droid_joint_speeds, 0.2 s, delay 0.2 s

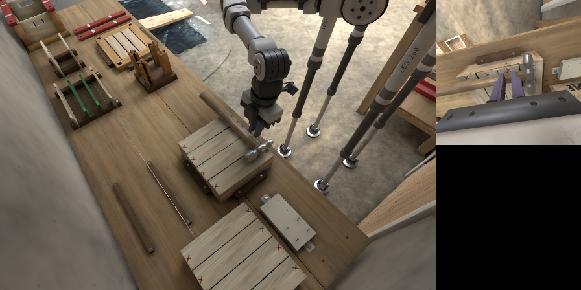R joints 61 85 -89 131 -100 93 -111, 628 28 104, 12 -1 -99, -1 100 -1, 13. Torso joints 652. Base. Camera 932 329 686, -27 -47 -84, -81 59 -7

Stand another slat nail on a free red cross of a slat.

[-0.14, 0.00, 0.05, -0.39, 0.32, 0.09, -0.23, 1.00, 0.000, 0.000, 0.000, 0.00]
